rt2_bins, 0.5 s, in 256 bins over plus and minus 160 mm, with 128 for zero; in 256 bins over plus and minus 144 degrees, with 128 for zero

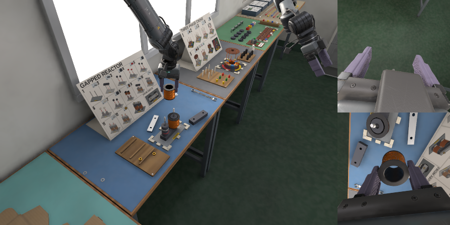R 52 -384 187, 0 0 -100, -79 -61 0, 58. L 563 0 334, 71 0 -71, 0 -100 0, 94. Base. Camera 647 -1016 799, -52 54 -66, 73 68 -1

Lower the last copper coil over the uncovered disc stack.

0 175 61 153 128 128 95 118 128 128 128 128 128 128 0 128 128 128
